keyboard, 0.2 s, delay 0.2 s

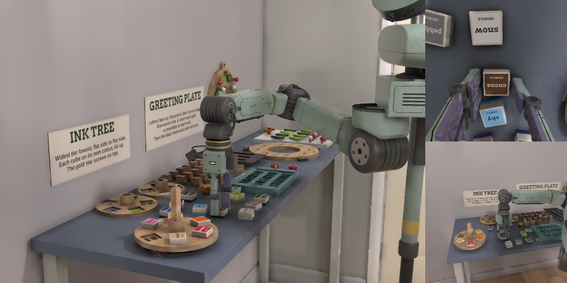R 13 421 1294, 0 100 0, -34 0 -94, 42. Camera 450, 0 19 98, 100 0 0

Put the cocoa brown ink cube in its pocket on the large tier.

> x24
